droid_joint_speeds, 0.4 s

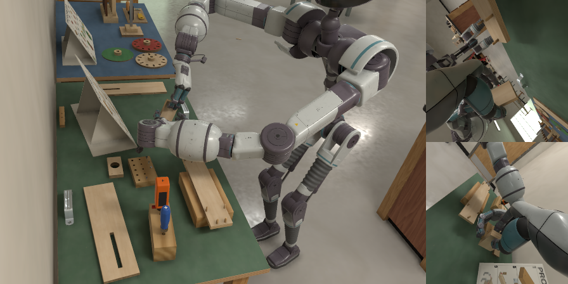R joints 113 68 -99 122 -100 38 160, 653 -206 1032, 36 -4 -93, 33 94 8, 13, tips 22 41 153, 30 74 154, 5 74 154. L joints 88 9 -73 54 138 -101 161, 679 -193 985, -31 -95 -8, 90 -32 31, 68, tips 21 -14 153, 30 -102 155, 6 -102 155. Torso joints 488. Base. Camera 1322 1001 1888, -48 -64 -60, -85 51 13

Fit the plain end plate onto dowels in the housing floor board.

[0.02, -0.07, 0.02, -0.06, 0.29, 0.14, -0.12, 1.00, 0.000, 0.000, 0.000, 0.000, 0.000, 0.000, 0.000, 0.000, 0.000, 0.09, 0.12, -0.02, 0.00, -0.10, -0.18, -0.04, 0.56, 0.000, -0.024, 0.000, 0.000, 0.020, 0.000, 0.000, 0.023, 0.000, 0.000, 0.000, 0.000, 0.000]
